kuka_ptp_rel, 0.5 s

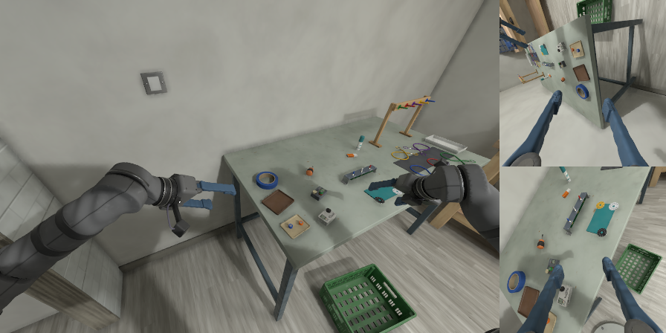R joints -24 60 36 120 -156 91 30, 461 -583 169, 61 -20 -77, -62 -73 -30, 81. L joints 54 38 -52 126 84 -80 -84, 500 -4 235, 39 -67 -64, 18 73 -66, 85. Camera 105 -18 641, 78 -16 -60, -20 -98 0

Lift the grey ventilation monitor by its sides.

R: PTP_REL {A1 23.92, A2 11.27, A3 -32.18, A4 -8.17, A5 8.12, A6 -5.62, A7 11.88}
L: PTP_REL {A1 0.24, A2 -6.07, A3 -1.50, A4 -5.69, A5 -2.77, A6 -1.97, A7 17.98}
